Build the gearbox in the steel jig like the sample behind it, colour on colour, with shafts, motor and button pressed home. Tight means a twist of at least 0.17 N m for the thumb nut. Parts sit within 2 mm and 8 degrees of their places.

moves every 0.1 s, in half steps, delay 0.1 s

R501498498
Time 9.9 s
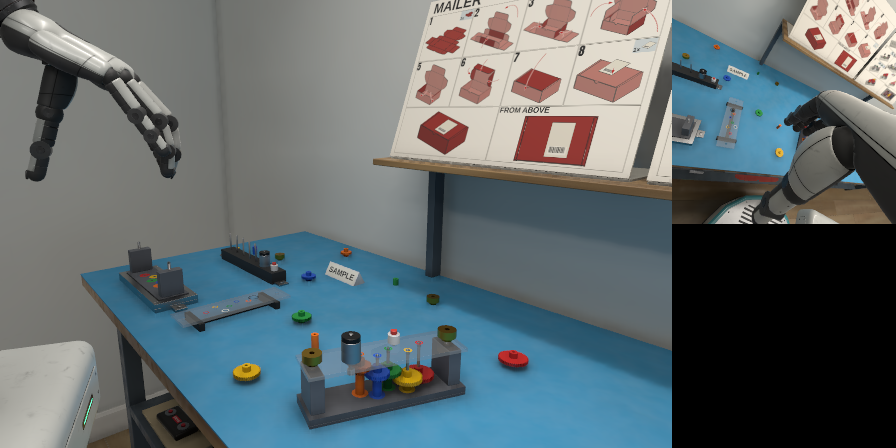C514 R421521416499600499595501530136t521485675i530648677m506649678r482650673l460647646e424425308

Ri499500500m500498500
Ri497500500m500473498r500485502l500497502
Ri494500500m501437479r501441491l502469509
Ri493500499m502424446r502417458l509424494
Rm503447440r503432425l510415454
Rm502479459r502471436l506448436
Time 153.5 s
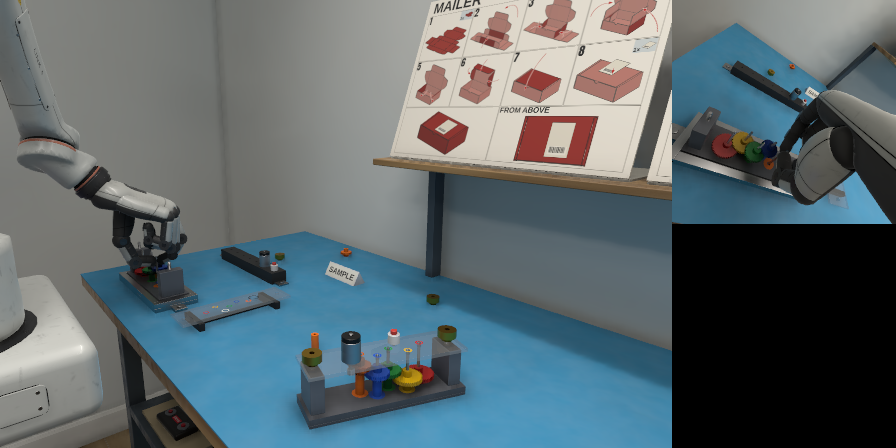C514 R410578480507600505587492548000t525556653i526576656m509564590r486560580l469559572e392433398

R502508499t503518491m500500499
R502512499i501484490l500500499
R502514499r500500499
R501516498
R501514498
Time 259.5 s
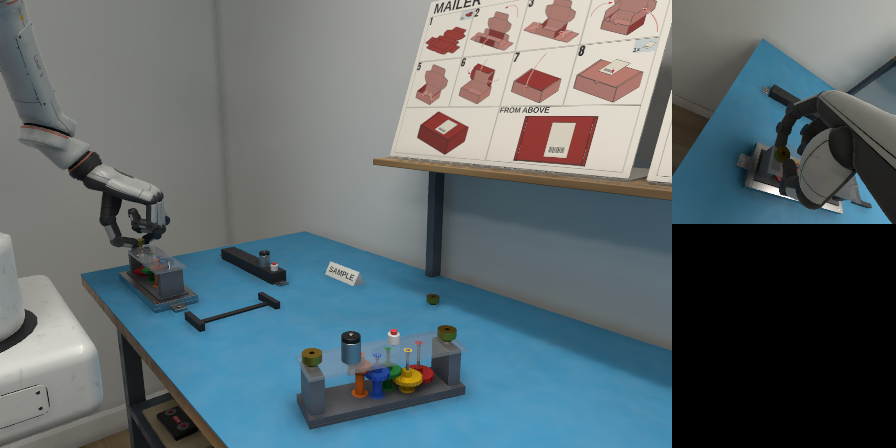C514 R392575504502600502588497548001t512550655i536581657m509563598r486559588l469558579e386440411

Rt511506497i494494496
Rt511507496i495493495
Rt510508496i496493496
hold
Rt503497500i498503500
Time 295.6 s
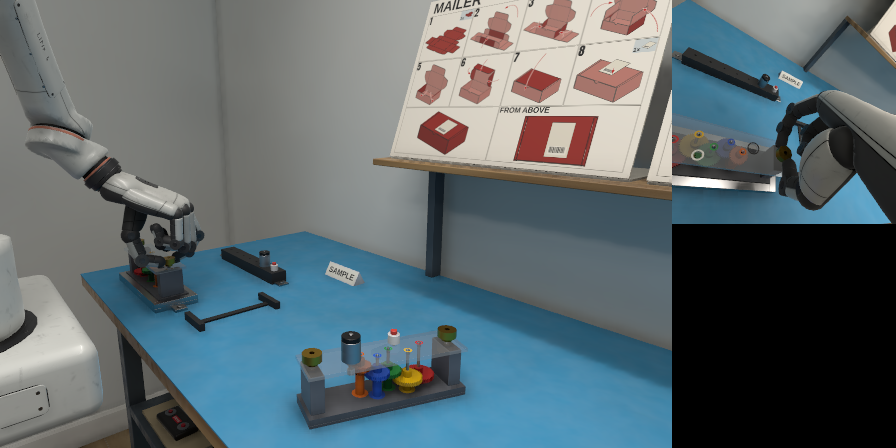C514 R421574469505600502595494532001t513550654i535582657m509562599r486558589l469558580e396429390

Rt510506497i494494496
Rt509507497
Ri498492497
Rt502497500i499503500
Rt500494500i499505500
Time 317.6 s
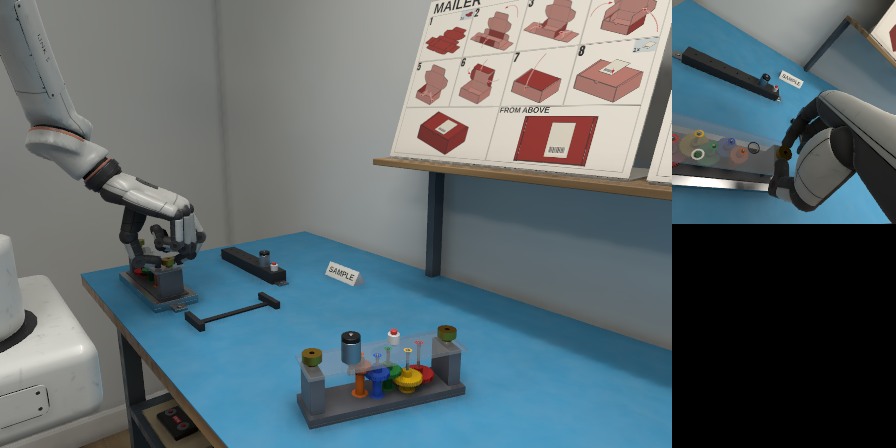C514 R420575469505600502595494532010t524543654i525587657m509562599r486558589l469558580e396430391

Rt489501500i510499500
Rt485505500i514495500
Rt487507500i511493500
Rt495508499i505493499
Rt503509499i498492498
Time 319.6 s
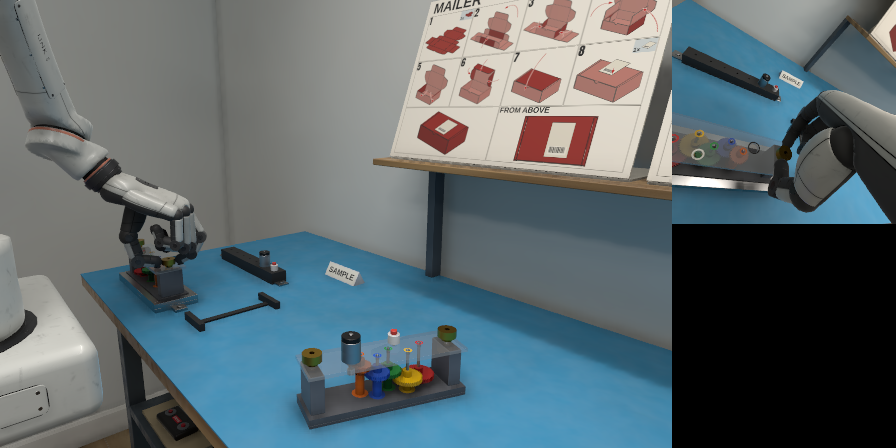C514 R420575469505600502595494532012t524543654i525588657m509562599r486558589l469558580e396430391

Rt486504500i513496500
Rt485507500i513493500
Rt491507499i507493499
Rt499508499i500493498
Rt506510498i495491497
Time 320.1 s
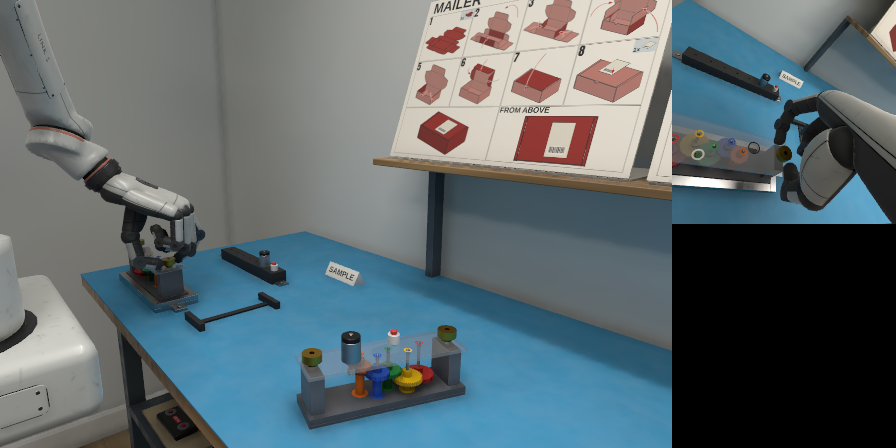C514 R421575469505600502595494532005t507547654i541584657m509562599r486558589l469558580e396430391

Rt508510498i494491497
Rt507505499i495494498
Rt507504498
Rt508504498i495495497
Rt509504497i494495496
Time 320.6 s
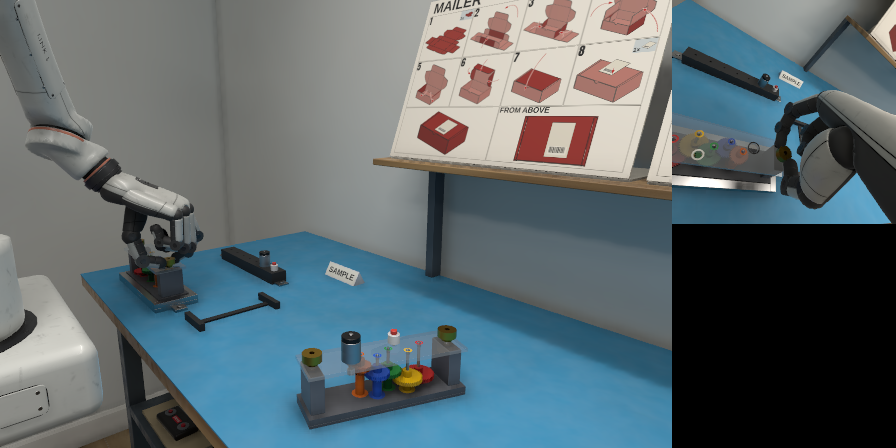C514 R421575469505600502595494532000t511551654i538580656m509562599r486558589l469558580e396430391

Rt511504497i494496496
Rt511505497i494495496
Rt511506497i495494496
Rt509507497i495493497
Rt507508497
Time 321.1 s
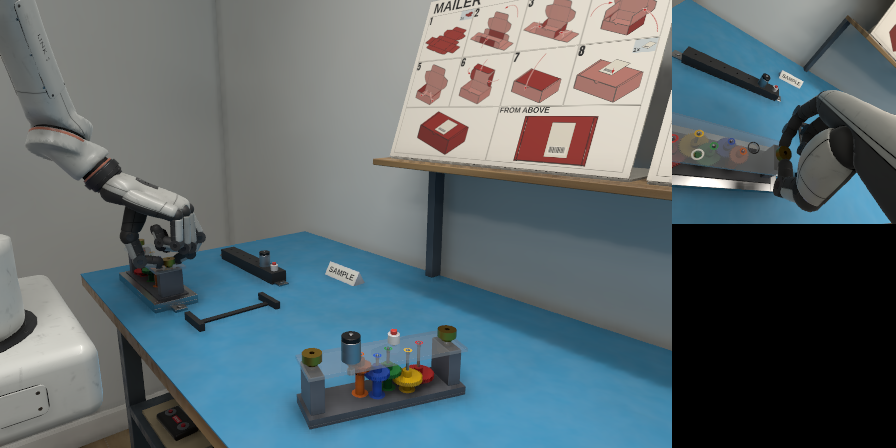C514 R421575469505600502595494532006t520546654i529584657m509562599r486558589l469558580e396430391

Rt502498500i498502500
Rt501495500i500505500
Rt500495500i501505500
Rt495498500i506503500
Rt488502500i511498500
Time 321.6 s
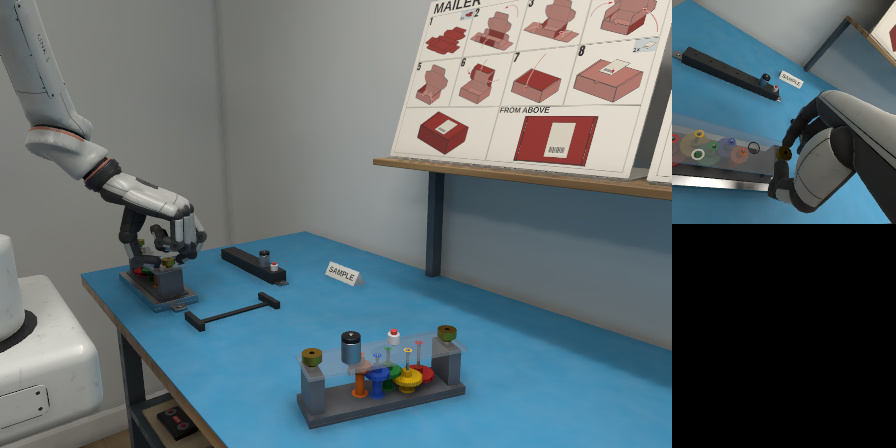C514 R420575469505600502595494532013t524541654i526589657m509562599r486558589l469558580e396430391

Rt485506500i514494500
Rt488507500i509493500
Rt496508499i503493499
Rt504509498i497492497
Rt507510497i494491496
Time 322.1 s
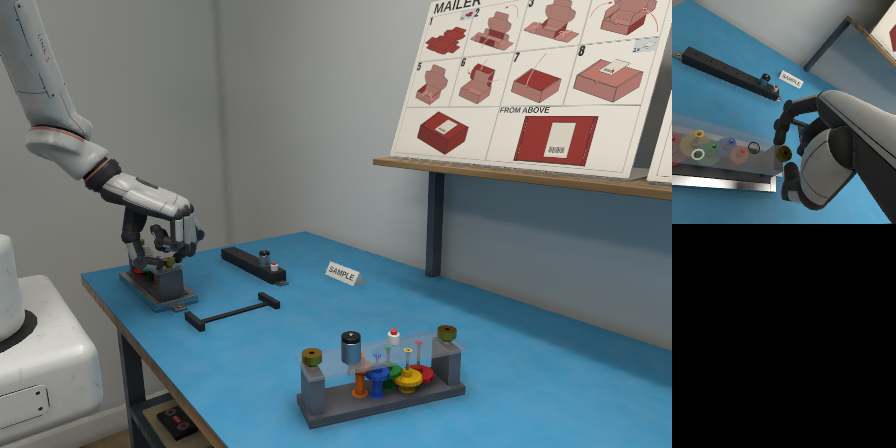C514 R421575469505600502595494532003t507548654i541582657m509562599r486558589l469558580e396430391

Rt508506499
hold
Rt508504498i496495497
Rt508504498i494495497
R500500500t510503497i493495496
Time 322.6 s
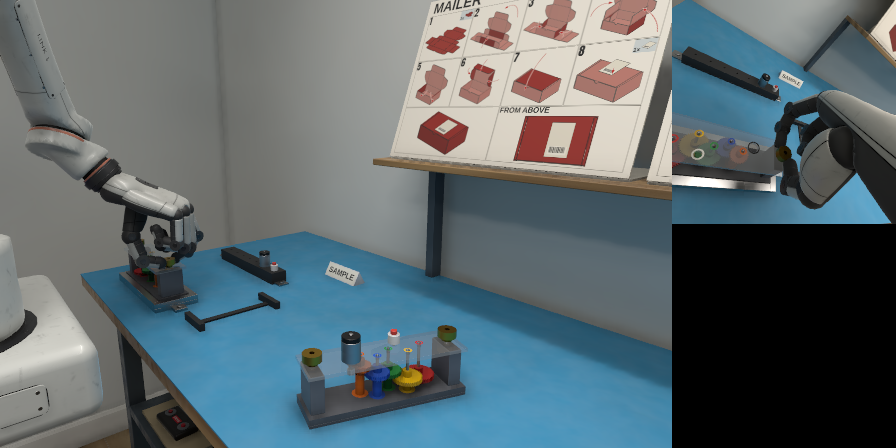C514 R421575469505600502595494532000t511551654i538580656m509562599r486558589l469558580e396430391

Rt511504497i493495496
Rt511505497i494495496
Rt510507497i495494497
Rt508508497
Rt504499500i498501500
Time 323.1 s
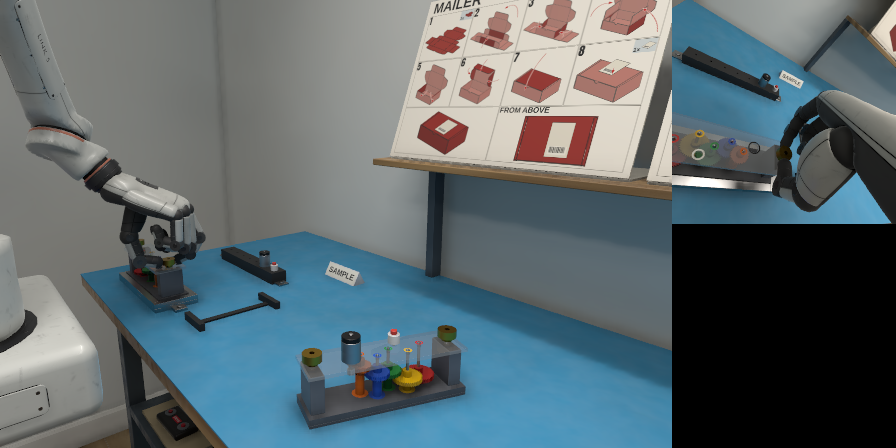C514 R420575469505600502595494532006t521546654i527585656m509562599r486558589l469558580e396430391

Rt501496500i499504500
Rt501495500i500505500
R501500498t496496500i503503500
Rt490500500i509500500
Rt485505500i513496500
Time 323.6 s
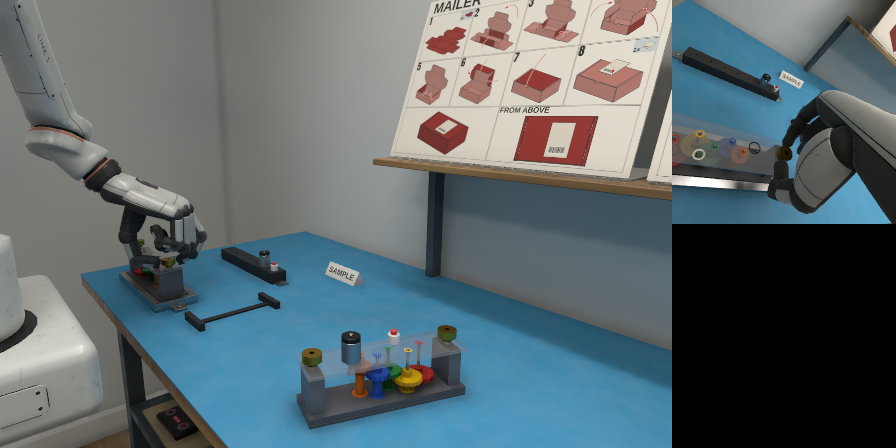C514 R420575469505600502595494532014t523541654i526590657m509562599r486558589l469558580e396430391

Rt486507500i512494500
Rt493507499i506493499
Rt502508499i500492498
Rt507510498i495490497
Rt507509498i494491497
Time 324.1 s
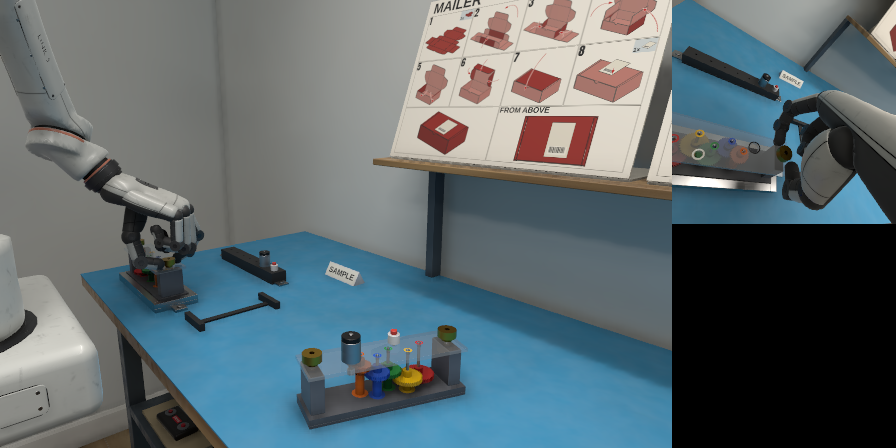C514 R420575469505600502595494532001t508550654i541581656m509562599r486558589l469558580e396430391

Rt507505499i495494498
Rt507504498i495495497
Rt509504498i495495496
Rt509504497i494496496
Rt511504497i494496496
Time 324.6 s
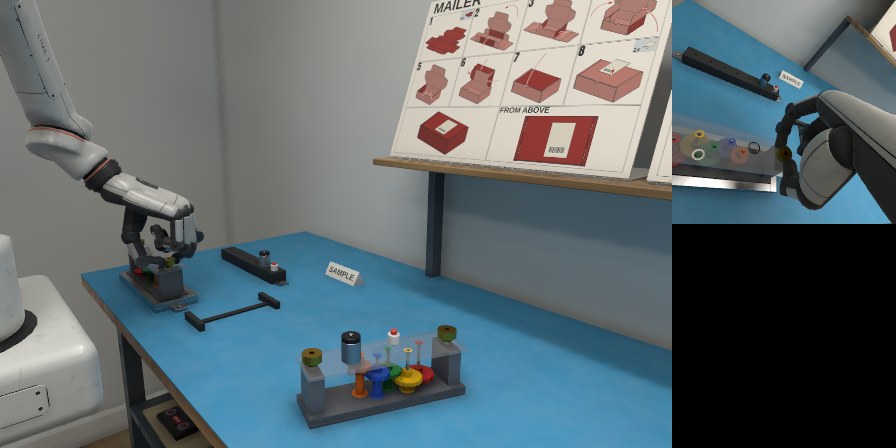C514 R421575469505600502595494532000t512550654i536580657m509562599r486558589l469558580e396430391

Rt511505497i494495496
Rt511506497i495494496
Ri496493497
Rt507508497
Rt502497500i498503500
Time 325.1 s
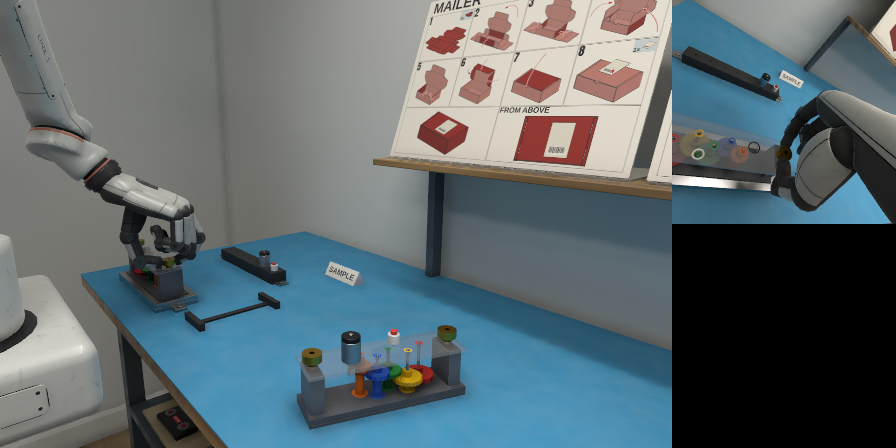C514 R420575469505600502595494532006t522546654i527585657m509562599r486558589l469558580e396430391

Rt501495500i499506500
Rt498495500i501505500
Rt493498500i507502500
Rt487503500i512497500
Rt485507500i514493500
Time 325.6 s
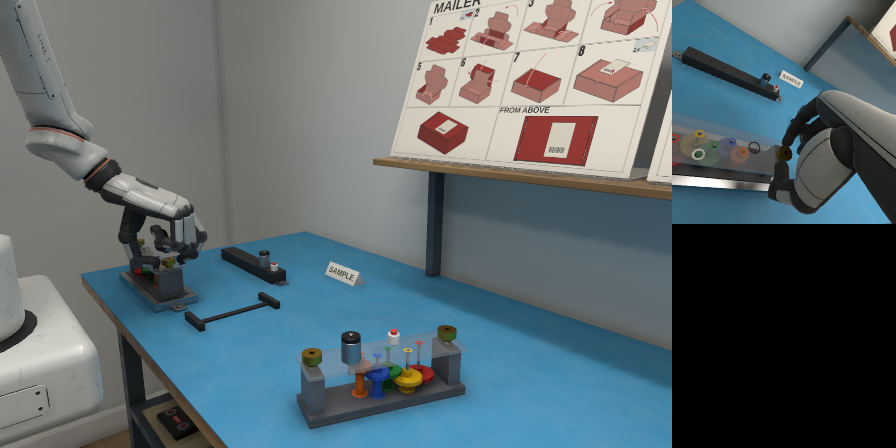C514 R420575469505600502595494532014t522541654i528590657m509562599r486558589l469558580e396430391

Rt490507500
Rt498508499i502493498
Rt505509498i496491497
Rt507510498i493490497
Rt507506499i495493498
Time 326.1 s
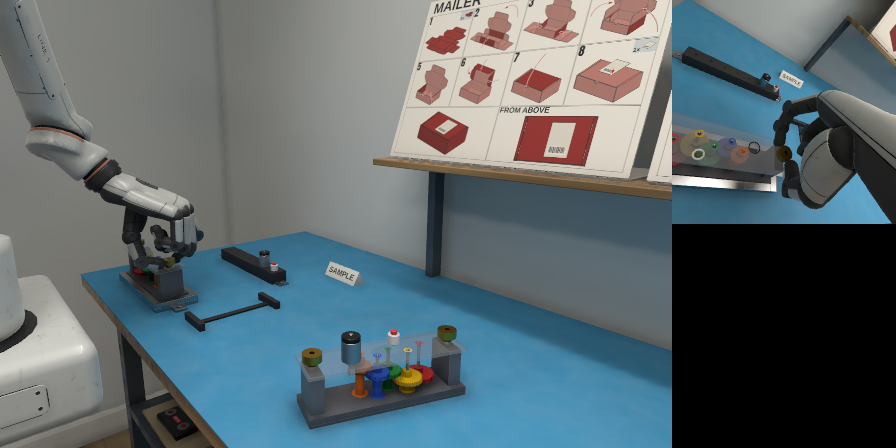C514 R420575469505600502595494532000t509551654i540580655m509562599r486558589l469558580e396430391

Rt507505498i495495497
Rt508504498
Rt509504497i494496496
Rt510504497i494496496
Rt511505497i494495496
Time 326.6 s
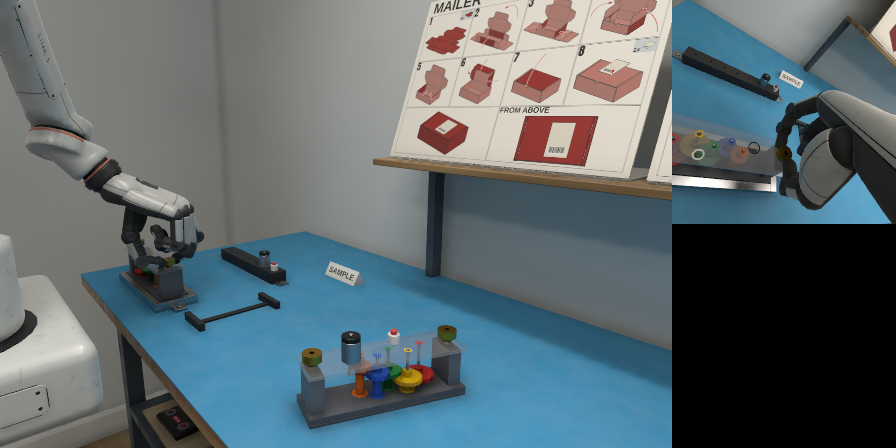C514 R421575469505600502595494532001t512550654i536581656m509562599r486558589l469558580e396430391

Rt511506497i495494497
Rt510507497i495493497
Rt508508497
Rt503498500i497502500
Rt501495500i499505500
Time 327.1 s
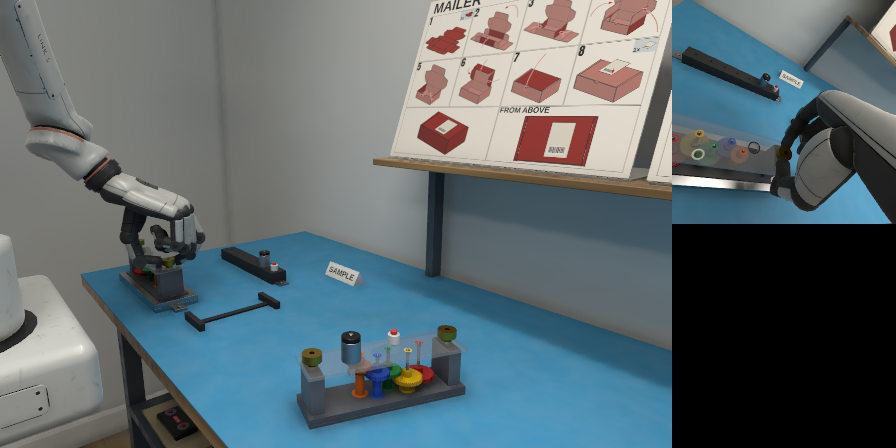C514 R421575469505600502595494532007t523546654i526585657m509562599r486558589l469558580e396430391

Ri500505499
Rt496497500i505503500
Rt489501500i510499500
Rt485505500i514495500
Rt487507500i511494500
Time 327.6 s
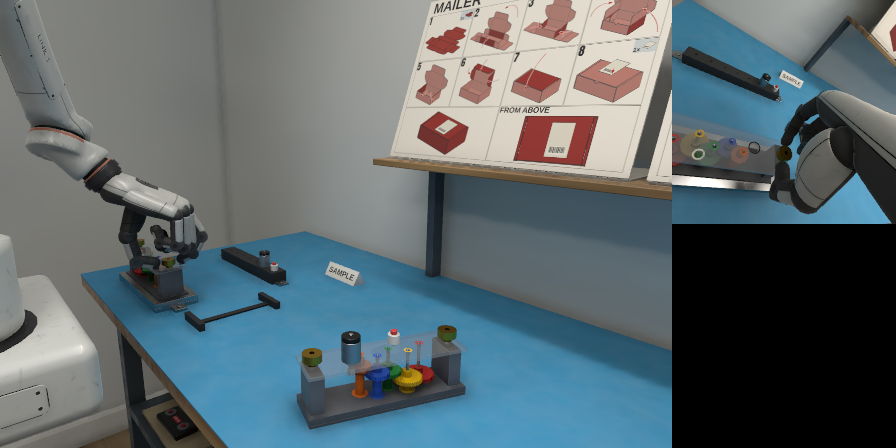C514 R420575469505600502595494532014t519541654i531590657m509562599r486558589l469558580e396430391

Rt495508499i505493499
Rt502509499i498492498
Rt507510498i494490497
Rt508506498
Rt507505498i495494497
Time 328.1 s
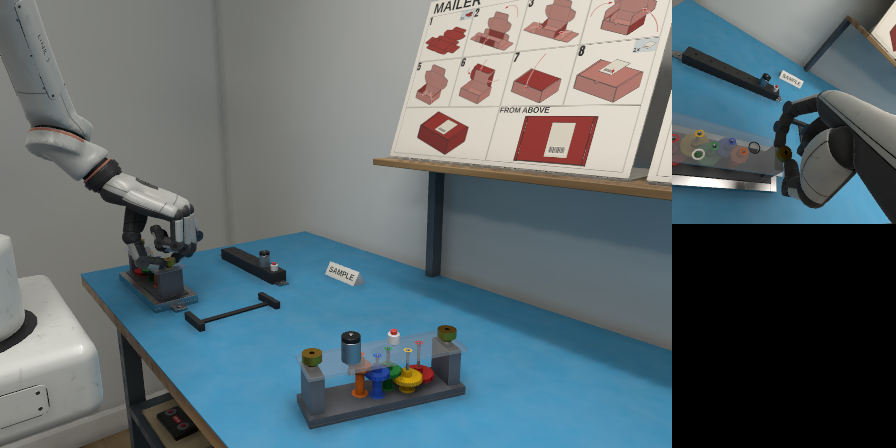C514 R420575469505600502595494532000t509552654i539579656m509562599r486558589l469558580e396430391

Rt507504498i495495497
Rt508504498i494495497
Rt510504497i495496496
Rt511505497i494495496
Rt511506497i494495496
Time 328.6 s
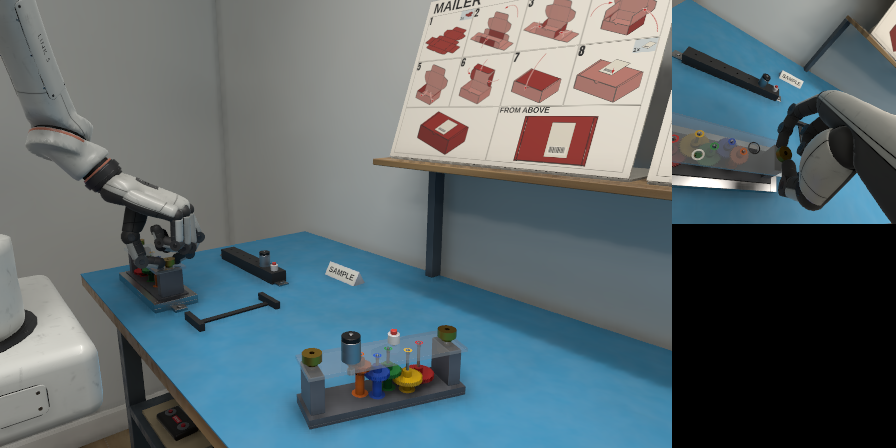C514 R421575469505600502595494532002t513549654i534582657m509562599r486558589l469558580e396430391

Rt510507497i494494497
Rt509508496
Rt504499500i498501500
Rt501496500i499503500
Rt500495500i499505500
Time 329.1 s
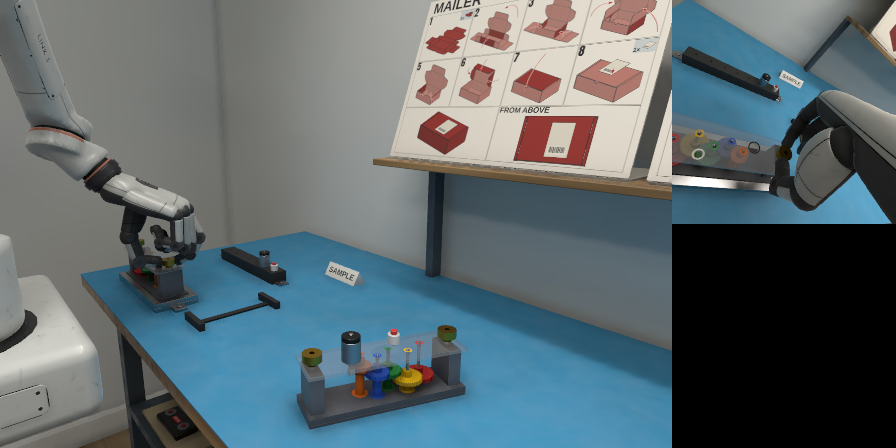C514 R420575469505600502595494532007t524545654i526585657m509562599r486558589l469558580e396430391

Rt498496499i502504499
Rt492499500i508501500
Rt486504500i513496500
Rt485507500i513493500
Rt491507500i507493500
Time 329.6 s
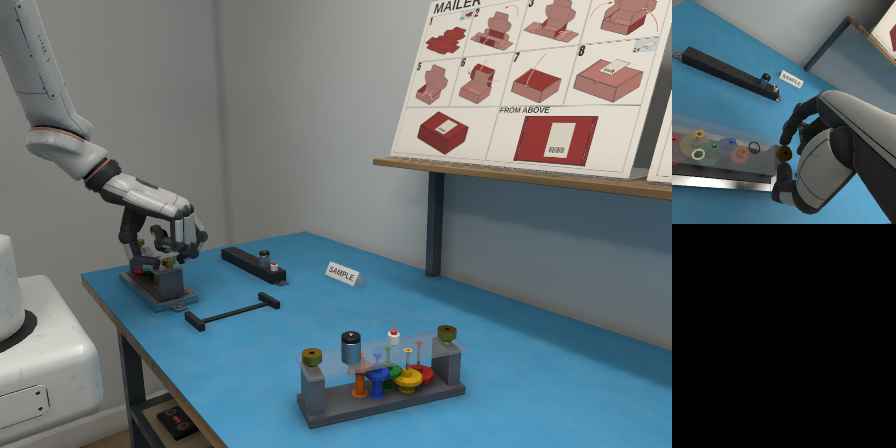C514 R420575469505600502595494532012t515542654i534589657m509562599r486558589l469558580e396430391

Rt500508499i501493498
Rt506510498i495491497
Rt508510498i494491497
Rt507505499i495494498
Rt508504498
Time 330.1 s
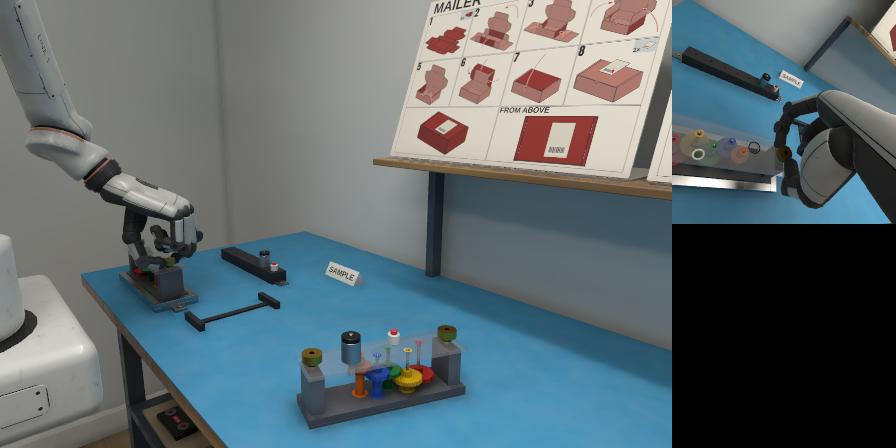C514 R420575469505600502595494532000t510552654i539579656m509562599r486558589l469558580e396430391

Rt508504498i495495497
Rt509504497i494495496
Rt510504497i494496496
Rt511505497i494495496
Rt511506497i495494496
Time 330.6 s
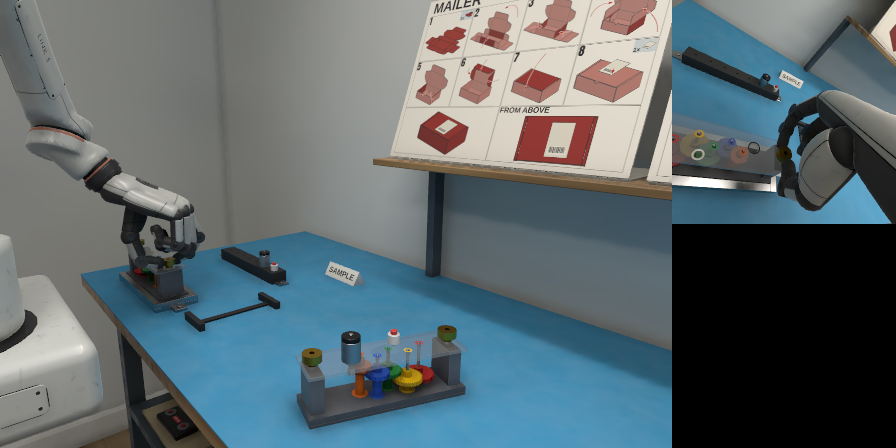C514 R421575469505600502595494532003t515548654i533583657m509562599r486558589l469558580e396430391

Rt510507497i496493497
hold
Rt502498500i497502500
Rt501495500i499505500
Rt499495500
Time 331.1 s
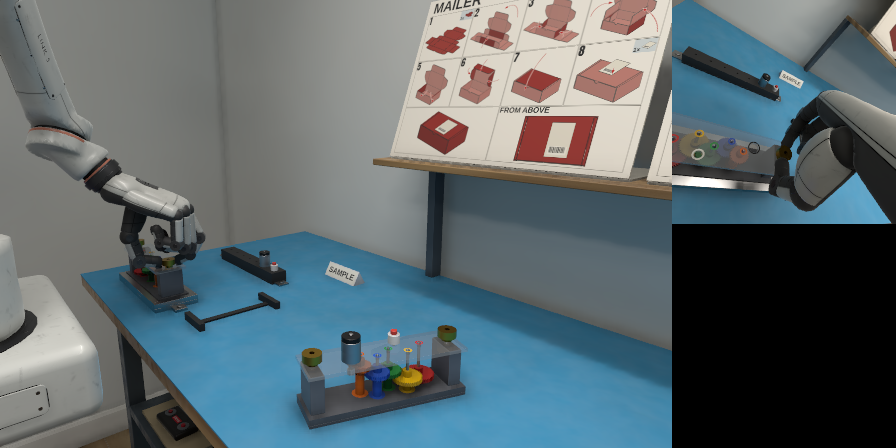C514 R421575469505600502595494532007t524545654i526585657m509562599r486558589l469558580e396430391

Rt494497500i506503500
R501500498t488502500i511499500
Rt485506500i514495500
Rt489508500i510493500
Rt496508500i503493499
